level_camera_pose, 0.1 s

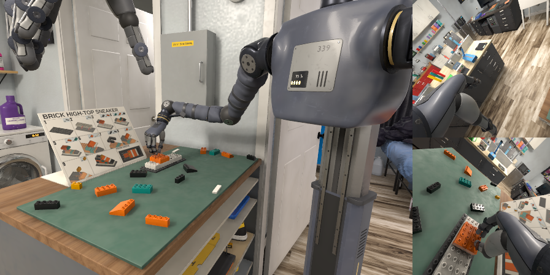R -223 292 1049, 0 100 -1, -52 -1 -86, 12, tips 15 34 123, 23 61 125, 6 60 125, -10 40 66, -21 39 59. L -126 -26 275, 0 100 0, 84 0 55, 96, tips 15 12 123, 21 -106 124, 4 -106 125, -13 -107 122, -28 -104 102. Base. Camera 371, 0 21 98, 100 -2 0
R444573512500600499448499414012t500500500i500500500m500500500r500500500l500500500 L469493319500600500584500555096t500500500i500500500m500500500r500500500l500500500 B500500500

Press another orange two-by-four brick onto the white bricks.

R444573512500600499448499414017t500497501i500502500m500502501r500500499
